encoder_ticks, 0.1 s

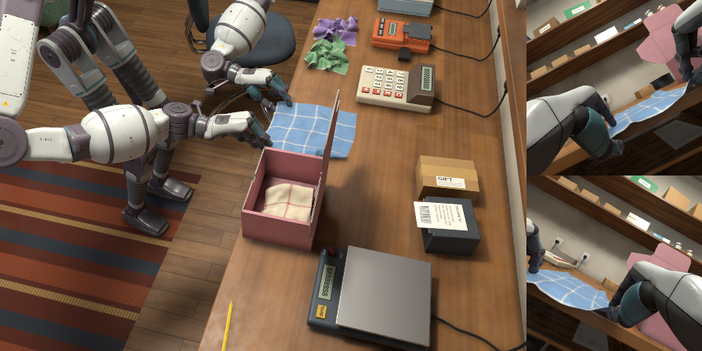R joints 38 55 -63 118 -58 -44 108, 601 -141 780, 67 24 -70, 69 14 71, 0, tips 21 46 154, 25 65 155, 9 56 79. L joints 72 37 -113 116 -44 -99 118, 563 67 748, 73 0 -69, -68 -13 -72, 17, tips 21 -32 153, 23 -84 155, 9 -54 93. Torso joints 476. Base. Camera 1004 -1024 1743, -28 60 -75, 91 42 0
2480,2673,1327,3396,1391,1543,3275,0,21,46,154,25,65,155,9,56,79,2867,2467,761,3364,1545,922,3394,17,21,-32,153,23,-84,155,9,-54,93,476,0,0,2048

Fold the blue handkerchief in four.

2480,2673,1327,3396,1391,1543,3275,0,23,65,147,28,47,148,9,56,79,2867,2467,762,3368,1545,921,3392,10,21,-36,153,24,-77,155,9,-54,92,476,0,0,2048
